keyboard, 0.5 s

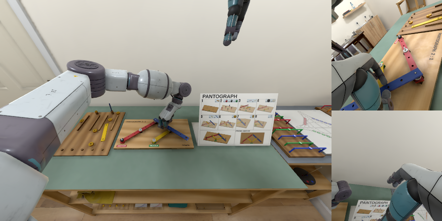R 208 42 433, 0 100 0, 45 0 89, 119, tips 21 -14 152, 30 130 154, 6 130 155. L 1 525 482, -3 100 -3, 59 4 80, 7, tips 24 -39 133, 26 -75 136, 9 -56 79. Base. Camera 570, 0 63 77, 100 0 0

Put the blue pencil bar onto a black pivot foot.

L> f10 j1 x7
